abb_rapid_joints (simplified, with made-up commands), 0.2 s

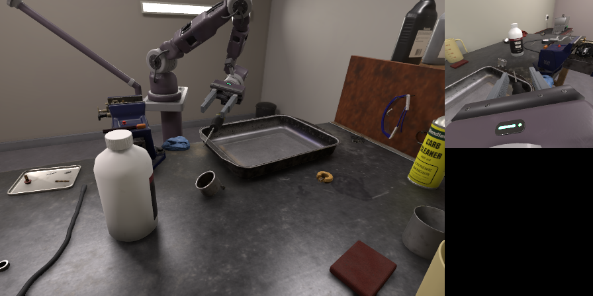R joints -64 52 38 144 -65 97 13, 338 185 1012, 88 -40 -26, -39 -91 12, 54. Camera 1059 171 1256, -89 6 -46, 5 100 3
MoveAbsJ [-63.9,52.4,37.5,143.6,-65.1,97.4,13.1], v10, fine, tool0;
g_MoveTo 53.8;

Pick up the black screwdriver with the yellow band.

MoveAbsJ [-64.2,62.8,40.9,145.2,-65.9,108.8,28.9], v300, fine, tool0;
